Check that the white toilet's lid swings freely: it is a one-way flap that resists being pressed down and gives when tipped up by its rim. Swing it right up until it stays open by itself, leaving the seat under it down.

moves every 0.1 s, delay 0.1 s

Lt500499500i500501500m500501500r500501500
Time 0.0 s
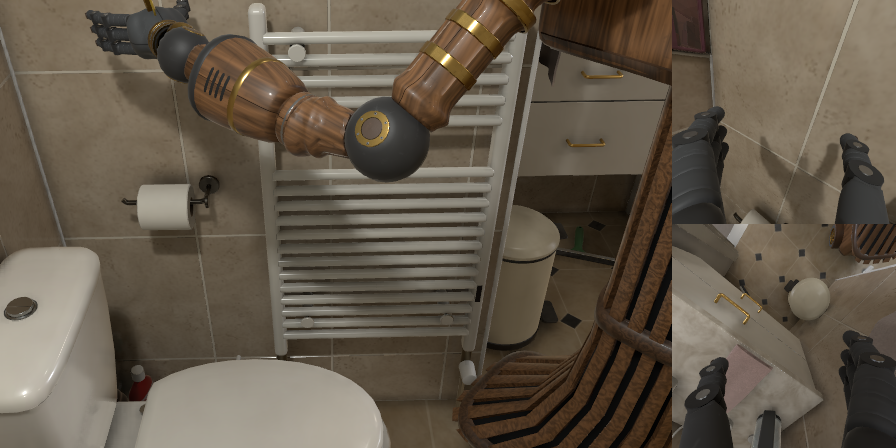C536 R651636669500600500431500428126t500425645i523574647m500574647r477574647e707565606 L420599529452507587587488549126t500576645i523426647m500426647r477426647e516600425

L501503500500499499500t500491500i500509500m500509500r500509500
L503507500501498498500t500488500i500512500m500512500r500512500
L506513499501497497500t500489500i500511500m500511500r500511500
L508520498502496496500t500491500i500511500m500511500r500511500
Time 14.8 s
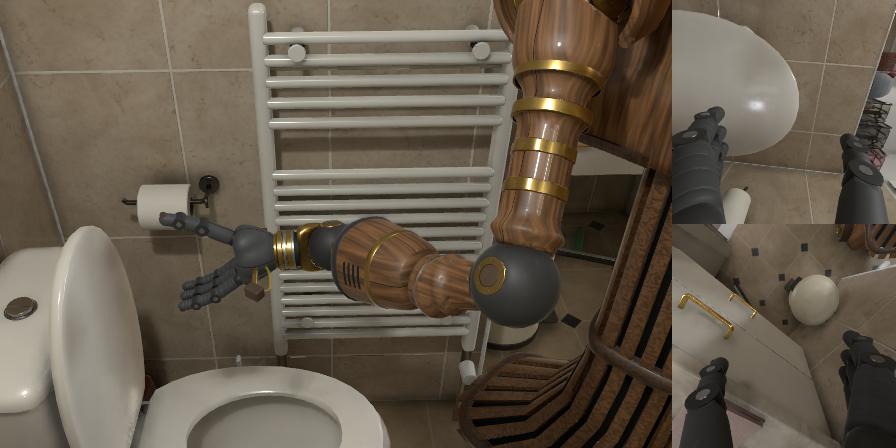C536 R651666669500600500431500427126t500425645i523574647m500574647r477574647e708595606 L442666452400507495493400500126t500576645i523426646m500426646r477426646e552629395

done
